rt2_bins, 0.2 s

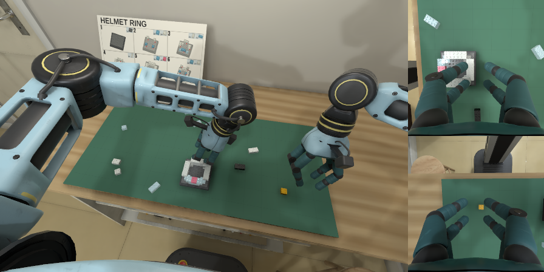R 353 -204 930, -37 1 -93, 1 100 1, 27, tips 19 -22 131, 19 21 131, -19 22 131, -19 -22 131. L 414 68 874, -1 36 -93, 100 -1 -2, 27, tips 19 22 131, 19 -21 131, -19 -20 131, -19 22 131. Base. Head 10 53. Camera 123 11 1354, 59 10 -80, 17 -98 0

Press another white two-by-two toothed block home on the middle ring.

0 128 128 128 128 128 128 194 128 128 128 128 128 128 128 128 128 128 128 128 145 126 137 128 127 131 193 128 128 128 128 128 128 128 126 129 128 128 128 128 128 128 128 128
